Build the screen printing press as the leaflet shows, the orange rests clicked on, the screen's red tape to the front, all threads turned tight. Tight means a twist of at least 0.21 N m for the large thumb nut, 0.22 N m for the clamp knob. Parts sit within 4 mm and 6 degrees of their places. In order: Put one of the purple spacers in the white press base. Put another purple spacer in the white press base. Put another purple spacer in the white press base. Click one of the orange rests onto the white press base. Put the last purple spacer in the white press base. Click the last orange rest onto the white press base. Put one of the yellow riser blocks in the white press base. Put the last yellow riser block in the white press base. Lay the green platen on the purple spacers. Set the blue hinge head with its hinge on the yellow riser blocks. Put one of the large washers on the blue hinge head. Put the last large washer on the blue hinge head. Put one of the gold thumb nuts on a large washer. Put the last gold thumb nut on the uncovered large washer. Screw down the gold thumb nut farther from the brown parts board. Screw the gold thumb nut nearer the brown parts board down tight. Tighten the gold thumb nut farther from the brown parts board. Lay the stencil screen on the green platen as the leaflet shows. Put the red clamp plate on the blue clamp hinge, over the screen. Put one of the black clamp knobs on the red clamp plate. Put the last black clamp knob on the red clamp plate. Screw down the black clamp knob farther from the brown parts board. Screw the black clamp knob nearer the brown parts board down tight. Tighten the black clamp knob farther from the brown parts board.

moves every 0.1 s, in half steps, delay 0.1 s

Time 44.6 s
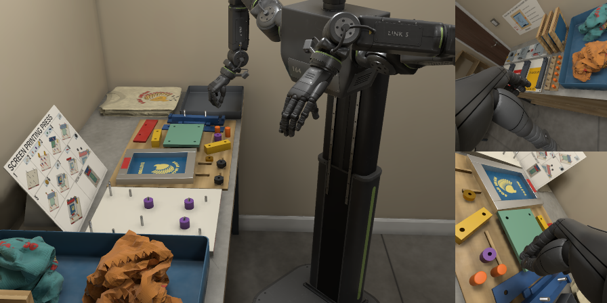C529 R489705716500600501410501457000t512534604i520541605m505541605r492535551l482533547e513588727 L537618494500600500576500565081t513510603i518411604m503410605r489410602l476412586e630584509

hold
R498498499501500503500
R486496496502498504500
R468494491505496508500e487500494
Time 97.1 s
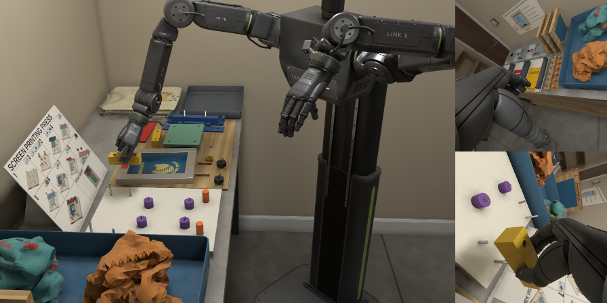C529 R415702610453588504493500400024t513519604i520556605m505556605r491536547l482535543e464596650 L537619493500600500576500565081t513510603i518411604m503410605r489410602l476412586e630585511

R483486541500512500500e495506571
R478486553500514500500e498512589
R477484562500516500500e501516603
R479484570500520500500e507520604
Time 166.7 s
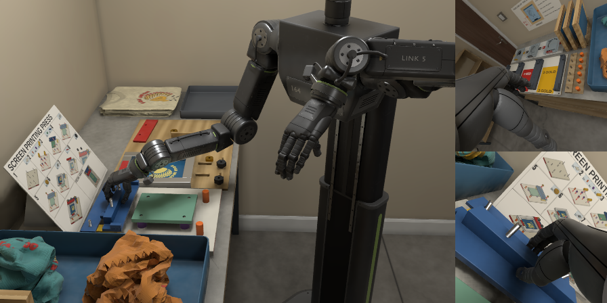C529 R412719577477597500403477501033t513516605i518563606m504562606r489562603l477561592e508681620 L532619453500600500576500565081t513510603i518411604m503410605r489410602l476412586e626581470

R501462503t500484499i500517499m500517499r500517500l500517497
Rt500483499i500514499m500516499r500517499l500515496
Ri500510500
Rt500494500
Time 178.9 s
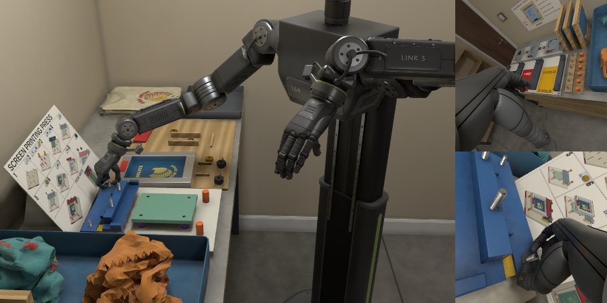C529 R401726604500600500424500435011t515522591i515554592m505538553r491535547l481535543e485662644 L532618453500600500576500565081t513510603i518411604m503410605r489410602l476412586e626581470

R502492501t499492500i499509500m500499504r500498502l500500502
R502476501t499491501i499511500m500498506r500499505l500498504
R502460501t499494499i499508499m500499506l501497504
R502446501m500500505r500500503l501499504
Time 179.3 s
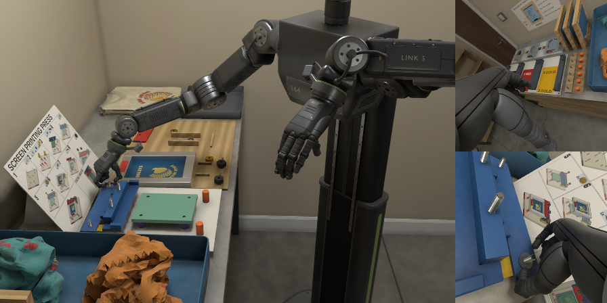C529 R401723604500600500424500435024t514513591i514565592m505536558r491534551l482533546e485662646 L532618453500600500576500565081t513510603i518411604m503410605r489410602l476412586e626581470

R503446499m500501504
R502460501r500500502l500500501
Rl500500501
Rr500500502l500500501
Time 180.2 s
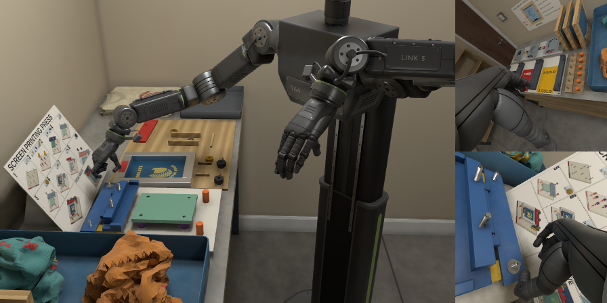C529 R401716604500600500424500435025t513513590i514566591m505537562r491534556l482533550e485660649 L532619453500600500576500565081t513510603i518411604m503410605r489410602l476412586e626581470

B486489507
B478483510
B471477513
B464472516
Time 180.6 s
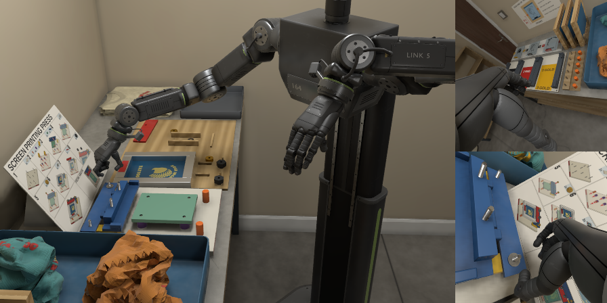C529 R403716609500600500426500432025t513513590i514566591m505537562r491534556l482533550e485660658 L538619463500600500574500567081t513510603i518411604m503410605r489410602l476412586e632581483

B459468519
B455465521
B452462522
B449459523
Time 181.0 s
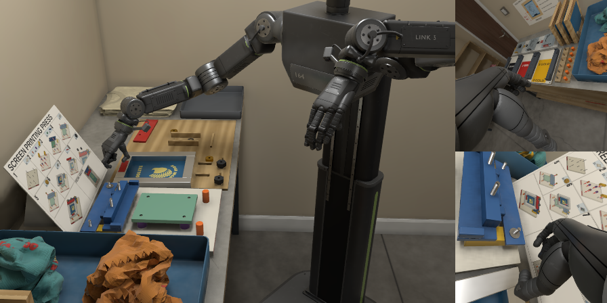C529 R407716623500600500431500428025t513513590i514566591m505537562r491534556l482533550e486660676 L551618485500600500569500572081t513510603i518411604m503410605r489410602l476412586e643581511

B447458524
B447458525
B447459525
B449460524
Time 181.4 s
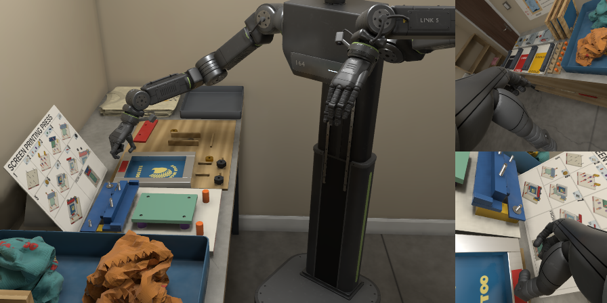C529 R410716639500600500436500423025t513513590i514566591m505537562r491534556l482533550e485660698 L564618513500600500564500577081t513510603i518411604m503410605r489410602l476412586e654581545

B452462522
B456465520
B461469518
B467474515
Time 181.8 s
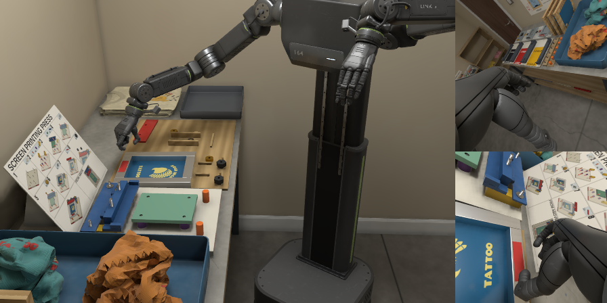C529 R411716653500600500441500419025t513513590i514566591m505537562r491534556l482533550e482660716 L573618537500600500559500581081t513510603i518411604m503410605r489410602l476412586e660581574

B473479512
B480485510
B487490507
hold
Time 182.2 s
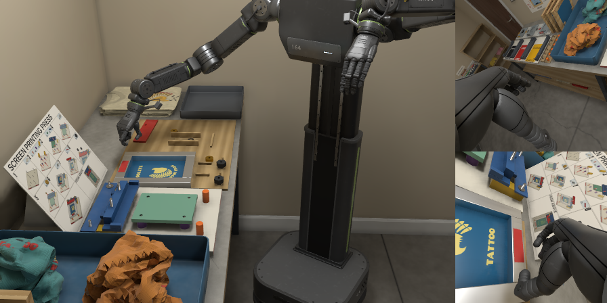C529 R412716660500600500444500417025t513513590i514566591m505537562r491534556l482533550e481660723 L577618549500600500556500583081t513510603i518411604m503410605r489410602l476412586e663581587

hold
hold
hold
hold
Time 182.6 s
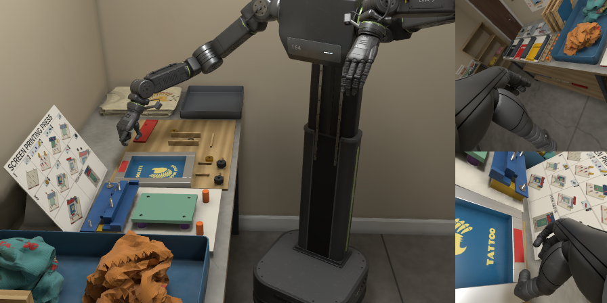C529 R412716659500600500444500417025t513513590i514566591m505537562r491534556l482533550e481660724 L577619548500600500556499583081t513510603i518411604m503410605r489410602l476412586e663581589

hold
hold
hold
hold
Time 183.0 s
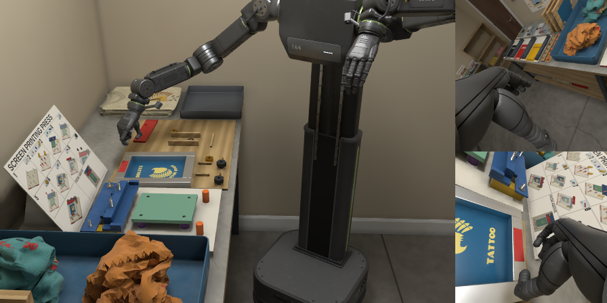C529 R412716660500600500444500417025t513513590i514566591m505537562r491534556l482533550e481660725 L577618549500600500556500583081t513510603i518411604m503410605r489410602l476412586e664581589

R516504512500484500500t500501500i500498500
R531508529500464500500t500503500i500496500
R545512548500444500500t500503500
R556516557500432500500t500501500i500499500r500500499
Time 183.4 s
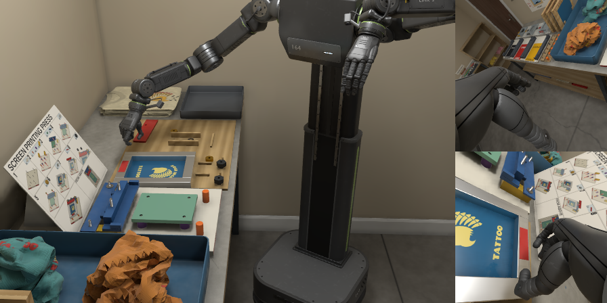C529 R416718663500600501459501409022t513515590i514562591m505537562r491534556l482533550e482659729 L577618548500600500556500583081t513510603i518411604m503410605r489410602l476412586e664581589

R562518563500426500500t500503500i500497499m500500498r500500498l500500498
R565520562498422499500t500501500i500499500m500499500r501500500l500499500
R565520562498420499500i500498500r501500500
R566520564498420499500i500501501m500500501r500500501l500500501
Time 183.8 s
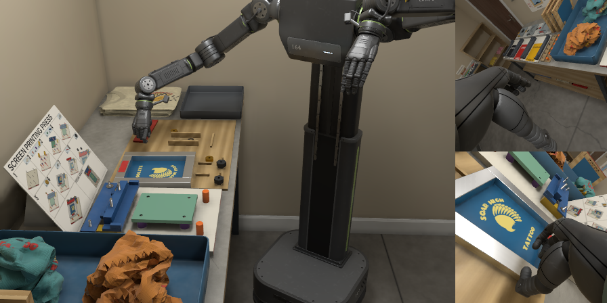C529 R426721674500600500503500400019t513517590i514561591m505536562r492534555l482532550e483657735 L577618548500600500556500583081t513510603i518411604m503410605r489410602l476412586e663581589

R566520564500420500500e497486519
R568520565500420500500e486470522
R565520565501420498500e477458521
R567520566501420498500e474452519
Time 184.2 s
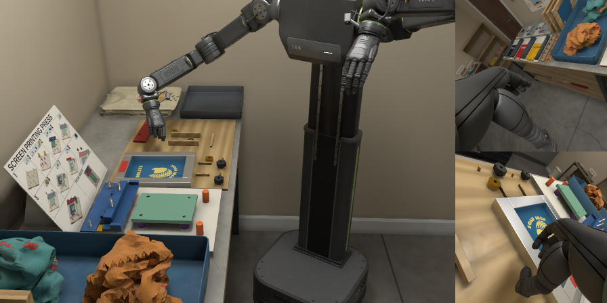C529 R438725684499600500549501413020t513517590i514562592m505537562r492534556l482533550e482653739 L577618548500600500556500583081t513510603i518411604m503410605r489410602l476412586e664581589

R565520565501420498500e471452515
R567520566501420498500e472452511
R567520566501420498500e474454507
R565520565501422498500e476456504
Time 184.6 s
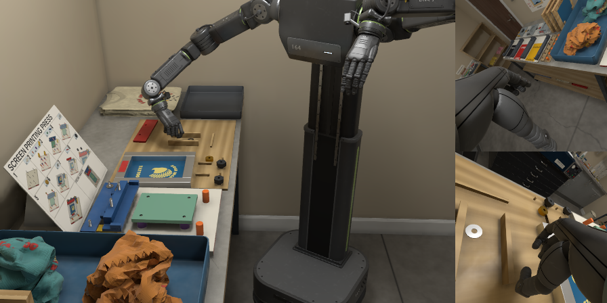C529 R449729695499600500584501445020t513517590i514562592m505537562r492534556l482533550e478645742 L577618548500600500556500583081t513510603i518411604m503410605r489410602l476412586e663581589

R560518562501428498500e480464502
R554516556501434498500
R544512547501446498500
R534508536501458498500
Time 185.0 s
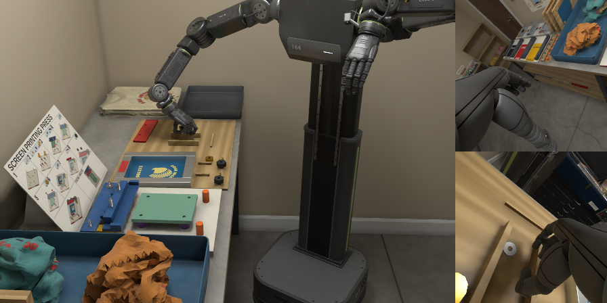C529 R458732705499600500598500482020t513517590i514562592m505537562r492534556l482533550e475640743 L577618548500600500556500583081t513510603i518411604m503410605r489410602l476412586e663581589

R522504521
R512502510500488500500
hold
hold
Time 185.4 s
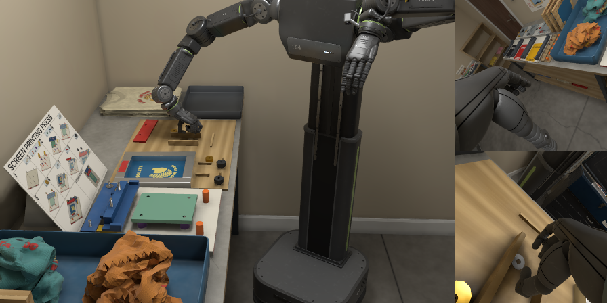C529 R461733707500600500600500493020t513517590i514562592m505537562r492534556l482533550e475639744 L577618548500600500556500583081t513510603i518411604m503410605r489410602l476412586e663581589

hold
R501516503
R502532504
R502538504e505530482
R503532502e498522480
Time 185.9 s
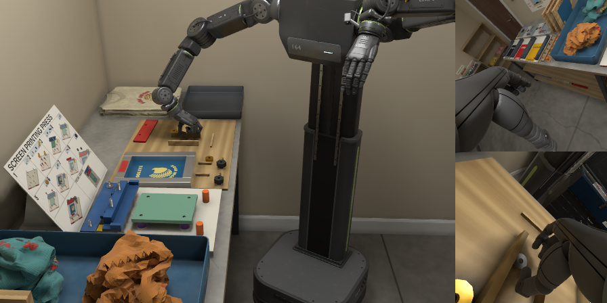C529 R461736707500600500600500493020t513517590i514562592m505537562r492534556l482533550e476643742 L577618548500600500556500583081t513510603i518411604m503410605r489410602l476412586e663581589

R502520501
hold
hold
hold
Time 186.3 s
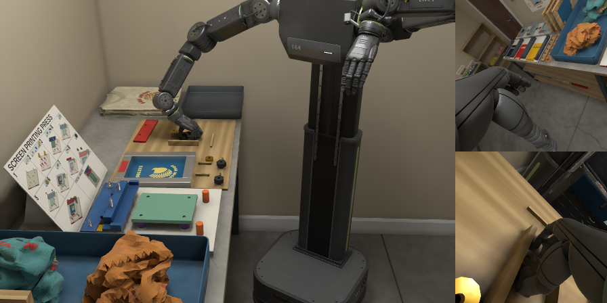C529 R461739707500600500600500493020t513517590i514561591m505537562r492534556l482533550e476644741 L577618548500600500556500583081t513510603i518411604m503410605r489410602l476412586e663581589

Rt501502500i500497500
Rt501505500i500495500
R499500502503500499500
Ri500495500
Rt500502500i500495500
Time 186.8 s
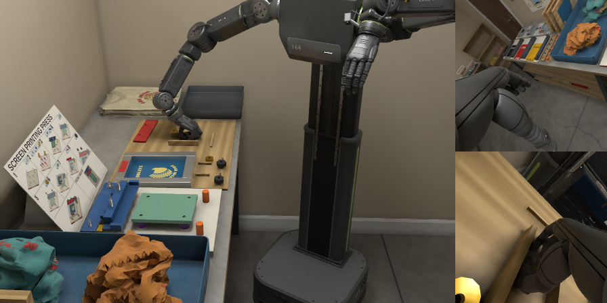C529 R461740708500600501600500493013t514521590i514557591m505537562r492534556l482533550e476644740 L577618548500600500556500583081t513510603i518411604m503410605r489410602l476412586e663581589

Rt500502500i500495500
Rt500502500i500495500
Rt500500501i500499500
Rt500502499i500498499m500500499r500500499l500500499
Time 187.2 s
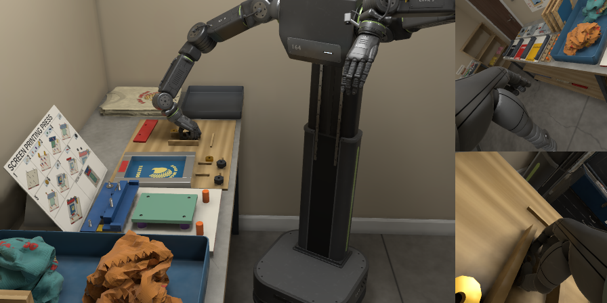C529 R461739708500600501600500493010t514522591i515553592m505537562r492534556l482533550e476644740 L577618548500600500556500583081t513510603i518411604m503410605r489410602l476412586e663581589

R502496501t501505498i501496498m500500497r500500497l500500498
R502492501l501500498
R502486501t500505498i501494498m500500497r500500497l501500498
R503478499m500500497l501500498
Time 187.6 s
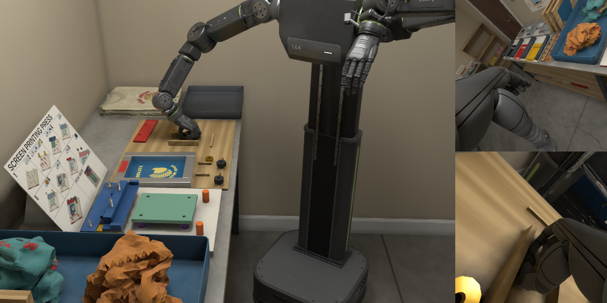C529 R460739708500600501600500493009t515523591i515553592m505537559r492534553l482533548e476643741 L577618548500600500556500583081t513510603i518411604m503410605r489410602l476412586e663581589

R503460499i501493497r500500498
R502436501m500500497r500500498l500500498
R501418503
R502410501m500500498r500500498l500500498
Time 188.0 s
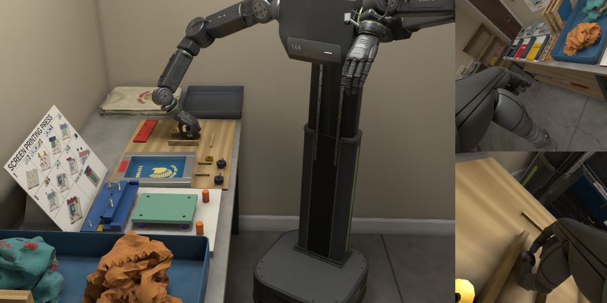C529 R460731707500600501600500493009t514523591i515553592m505537556r492534551l482533546e473635744 L577618548500600500556500583081t513510603i518411604m503410605r489410602l476412586e663581589

R502424501m500500498r500500498
R503454502
R503480502498500499500
Rm500501499r500501499l500501499
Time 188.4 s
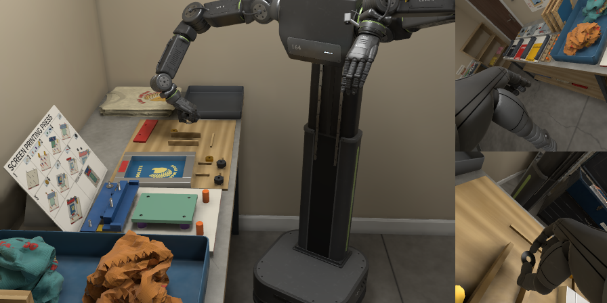C529 R460720708500600501600500493009t514523591i515553592m505537554r492533549l482533544e471626746 L577618548500600500556500583081t513510603i518411604m503410605r489410602l476412586e663581589

hold
hold
B501501500
B505504499
